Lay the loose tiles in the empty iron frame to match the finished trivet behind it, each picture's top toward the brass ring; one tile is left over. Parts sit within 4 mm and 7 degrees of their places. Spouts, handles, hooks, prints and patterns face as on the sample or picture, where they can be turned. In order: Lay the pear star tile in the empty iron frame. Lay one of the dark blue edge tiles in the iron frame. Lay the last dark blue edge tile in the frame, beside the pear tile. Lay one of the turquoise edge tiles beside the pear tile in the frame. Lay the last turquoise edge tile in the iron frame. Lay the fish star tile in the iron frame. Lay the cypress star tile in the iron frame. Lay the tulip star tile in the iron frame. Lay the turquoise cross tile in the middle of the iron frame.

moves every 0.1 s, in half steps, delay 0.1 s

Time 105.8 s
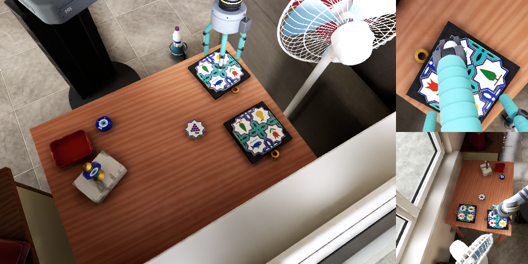C567 R524683398498597478407490464120e476589434

R513436580478500505500
R513458601470500507500
R517478618464500508500
R517492621462500507500
R516498608468500505500
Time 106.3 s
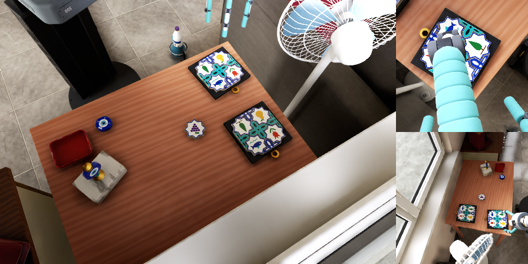C567 R527670423494589455408477468128e475585457

R513500587473500504500
R510500559481500504500
R506502535489500502500
R502502516
hold
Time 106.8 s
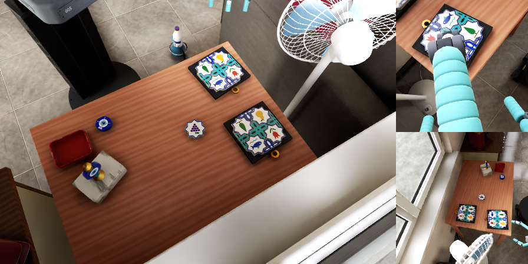C567 R529670441491579439409469473128e480595476

hold
hold
hold
hold
hold
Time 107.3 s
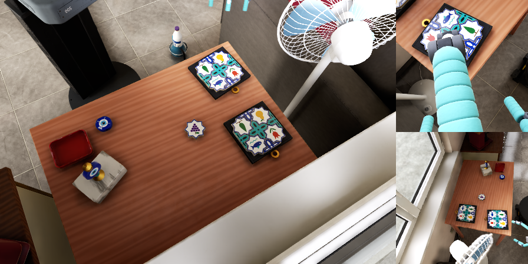C567 R529670441492579439409469473128e480595477

hold
hold
hold
hold
hold
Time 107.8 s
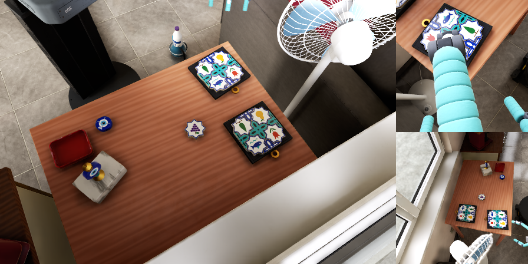C567 R529670441492579439409469473128e480595477

done
